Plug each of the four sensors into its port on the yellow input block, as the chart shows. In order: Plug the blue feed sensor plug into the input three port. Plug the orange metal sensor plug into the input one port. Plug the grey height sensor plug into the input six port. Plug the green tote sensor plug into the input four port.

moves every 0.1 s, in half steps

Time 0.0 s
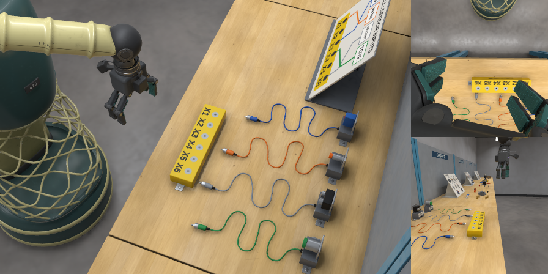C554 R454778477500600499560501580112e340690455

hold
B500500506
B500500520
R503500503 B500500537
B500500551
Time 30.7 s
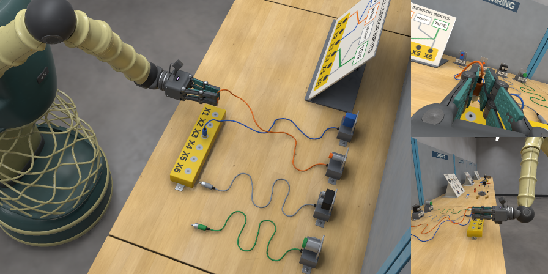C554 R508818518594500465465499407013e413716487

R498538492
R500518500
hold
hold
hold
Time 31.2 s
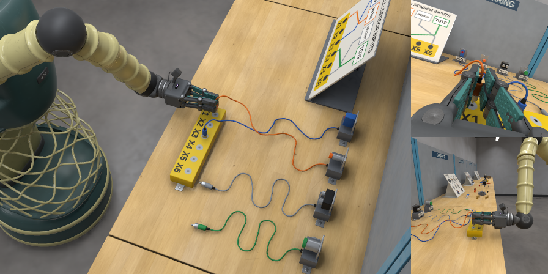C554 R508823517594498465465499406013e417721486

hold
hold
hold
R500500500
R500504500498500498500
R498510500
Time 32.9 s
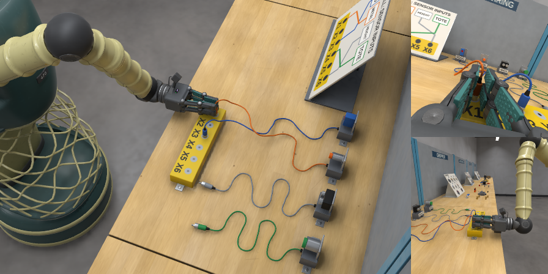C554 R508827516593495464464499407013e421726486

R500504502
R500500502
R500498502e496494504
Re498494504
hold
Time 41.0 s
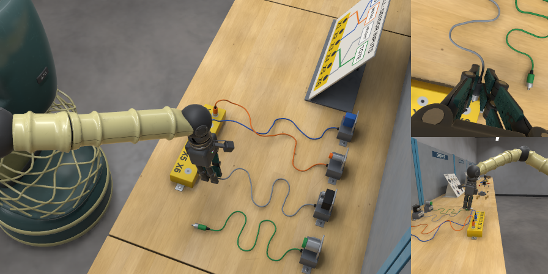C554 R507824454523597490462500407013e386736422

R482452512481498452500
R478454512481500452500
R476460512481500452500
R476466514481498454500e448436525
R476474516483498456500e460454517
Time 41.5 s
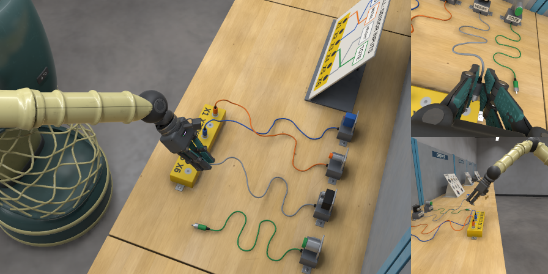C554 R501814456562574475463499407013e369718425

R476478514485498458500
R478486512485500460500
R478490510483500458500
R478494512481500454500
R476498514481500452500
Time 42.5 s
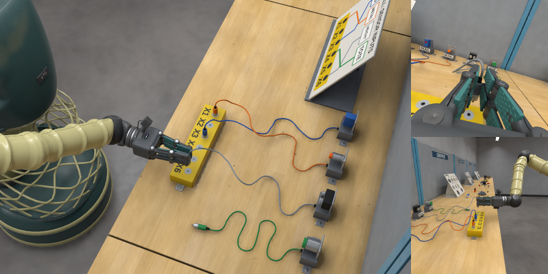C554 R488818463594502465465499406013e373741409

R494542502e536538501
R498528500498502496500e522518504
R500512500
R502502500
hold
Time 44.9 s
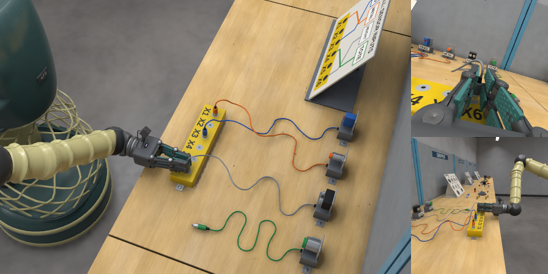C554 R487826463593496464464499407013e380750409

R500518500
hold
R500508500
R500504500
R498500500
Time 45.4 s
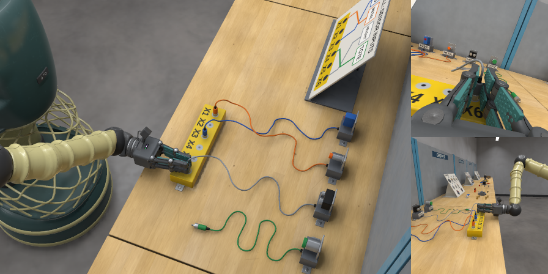C554 R488827463593497464464499407013e380750409

R498498500
hold
hold
R498498500500500500518
hold
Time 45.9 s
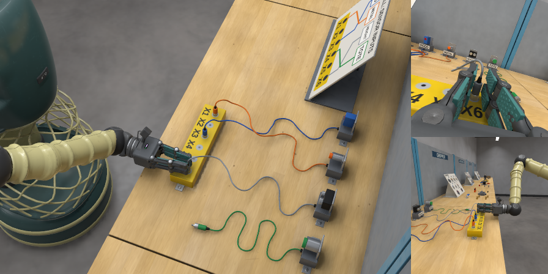C554 R487827463593498465464499407029e380750409

hold
hold
hold
R502498502
hold
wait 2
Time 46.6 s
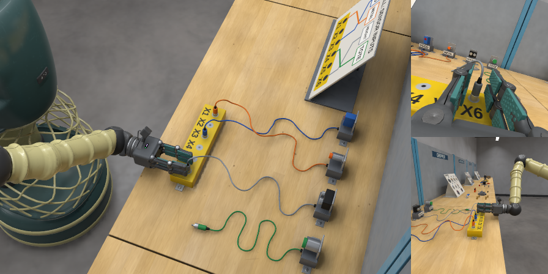C554 R488827463593498464464499407031e380750409

R480496508
R462490513502500504500e482482498
R458478513506498518500
R466468508510498530500
R478466498515498540500
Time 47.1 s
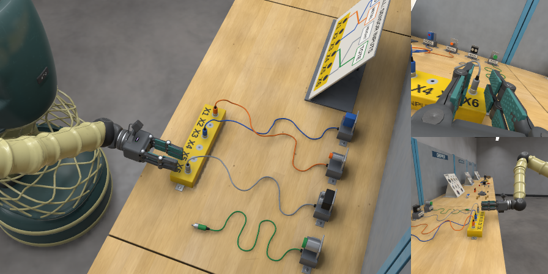C554 R480823465593510465465499406031e371742408

R490472490517496548500
R500474482517496550500
R504476474517496550500
R512482468517496548500e451404555
R517488464515496544500e477392584
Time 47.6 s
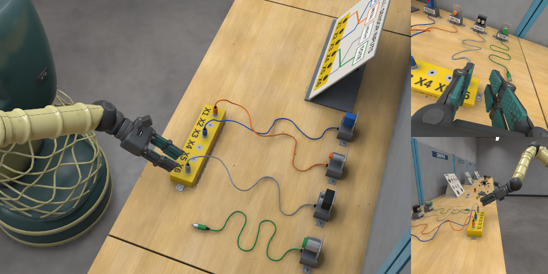C554 R479817459580554473469499405031e352721414

R519492464513498540500e497402592
R520496466511498536500e509430574
R521498464510498532500e515466544
R523502460510500530500e518502506
R527508456510498534500e525542464
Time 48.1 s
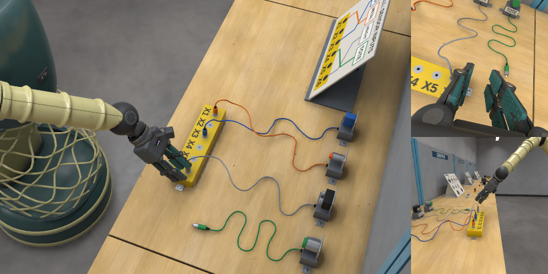C554 R485815449559578482471500404031e354707428

R531514454510496536500e533568442
R535522446511496540500e549578449
R541526437513498546500
R543530431513498550500
R545538429513496548500
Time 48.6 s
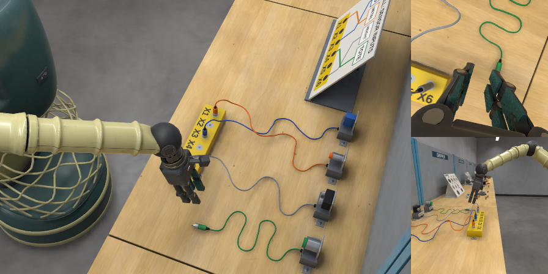C554 R496821433524597493474500404031e369726417

R543540435511496542500e596584499
R537540445508496530500e580574503
R529536456504498518500e558554507
R518528472
R512516488
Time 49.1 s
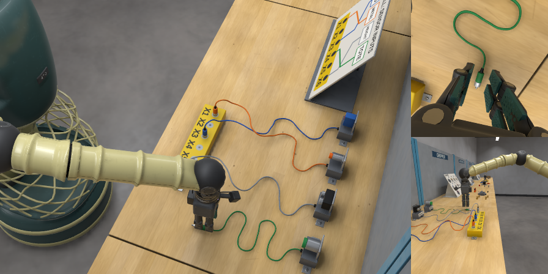C554 R505831419500600501476501403031e388744418

R504506496
hold
hold
hold
R500508502
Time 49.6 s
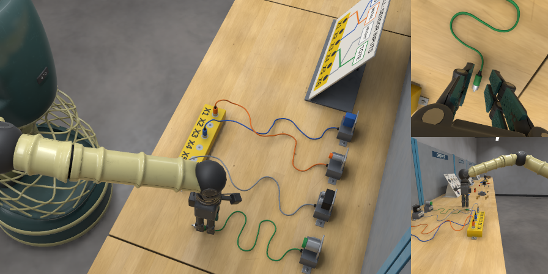C554 R505832419500600500476500403031e388744418

R498520500
R498528498
R500530500
R500526502
R500520502
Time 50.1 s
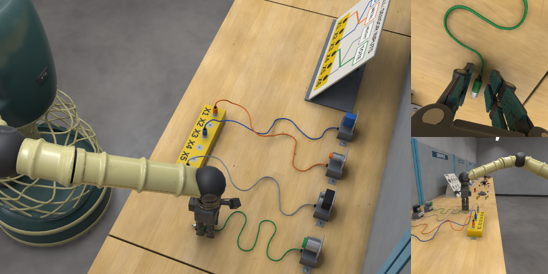C554 R505838419500600500476500403031e389747417

R498512500
R498506500
hold
hold
R500500502500500502469
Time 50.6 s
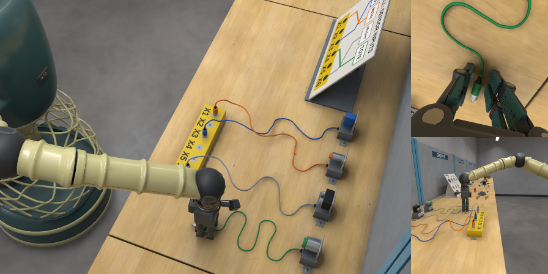C554 R505840419500600500476500403031e389747417

hold
R500502502500500500500
R500500500
hold
hold
hold
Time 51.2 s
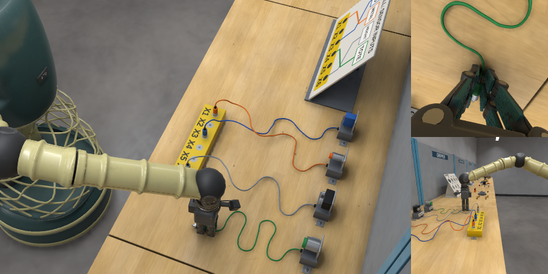C554 R505840419500600500476500403013e389747417

R500480504
R502458508500500498500
R502434520498500490500
R500422534494502482500
R497416546490502468500
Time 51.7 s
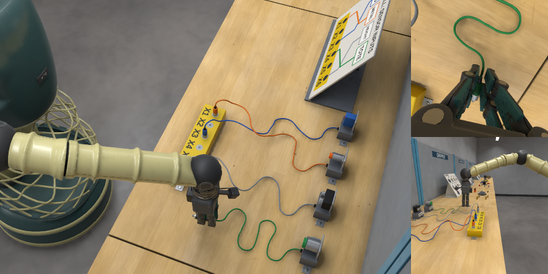C554 R505828422507600498476500403013e384740418

R497418558489502456500
R493426564489504452500
R493434566489504452500
R491442568487504452500e437416535
R491448570487504452500
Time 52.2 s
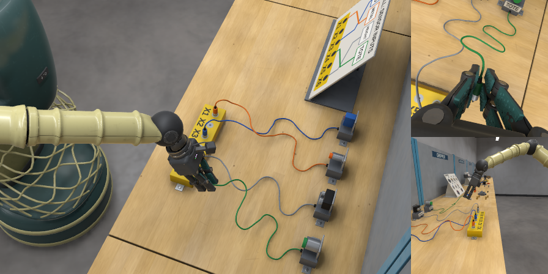C554 R504809439548587486472499404013e365720421

R491458568487502458500
R491470562489502464500
R491480554490502466500
R491484552490502468500
R493486552490502468500e500528466
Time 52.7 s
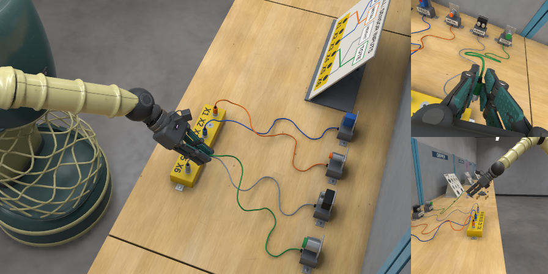C554 R501802455574563476470499405013e360705433

R493490554490504466500e511558440
R493496560487504458500e529568444
R491502568485504452500
R489512570483504450500
R487526564483504450500
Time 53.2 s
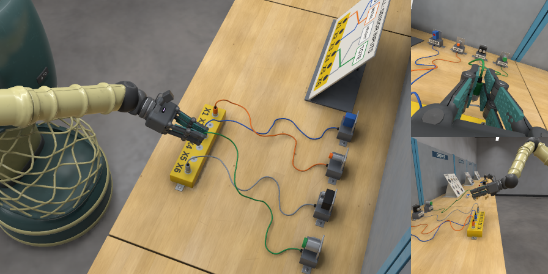C554 R498802472590529468467499406013e370720424

R487550560483504454500
R491568556485504460500
R495574540490502474500e602566531
R498570522496502488500e572554523
R498552510e544540513
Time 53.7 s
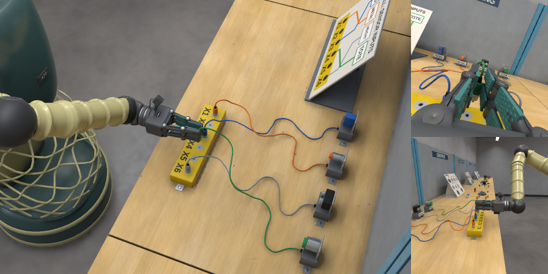C554 R496818484594499465465499406013e395736429

R500536504e526526506
R502516500
R500504500
hold
hold
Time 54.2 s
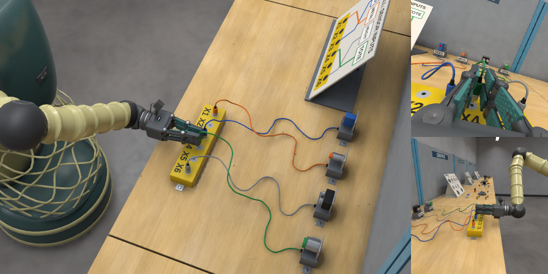C554 R496823485593499464464499407013e399740430

hold
R500500498
R500500498500500498500
R500504498
R500506500
R500506500
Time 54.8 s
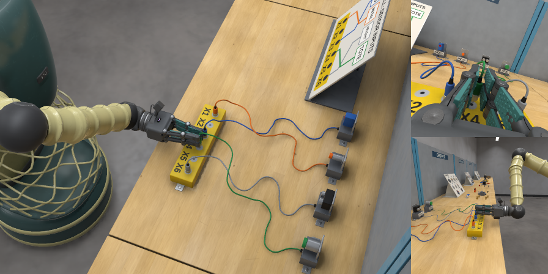C554 R496824484593498464464500407013e399741430

R500506500
R500508500
R500510502
R500510502
R500512500498500500500
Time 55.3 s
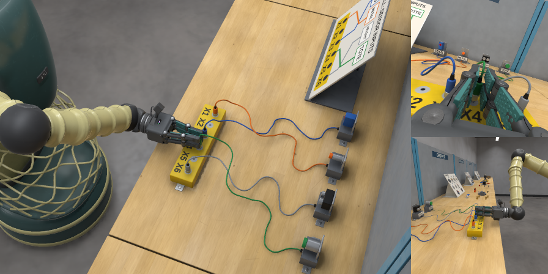C554 R496826484593498464464500407013e400742430

R500514500
R500516500
R500518500
R500520498
hold
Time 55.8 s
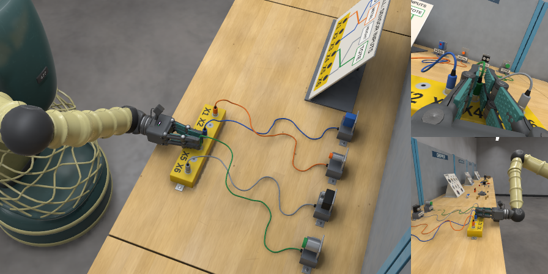C554 R496828484593496465465499406013e402744430

R500508498
R500506500
R500502500
R500500500
R500498500
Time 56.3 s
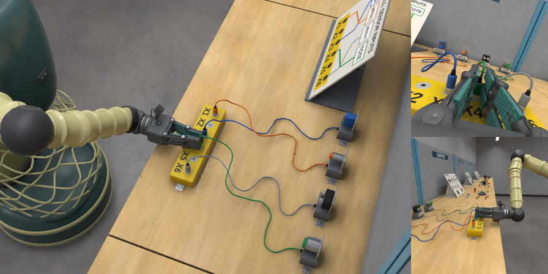C554 R496828484593497465465499406013e401744430

hold
hold
R498498500500500500518
hold
hold
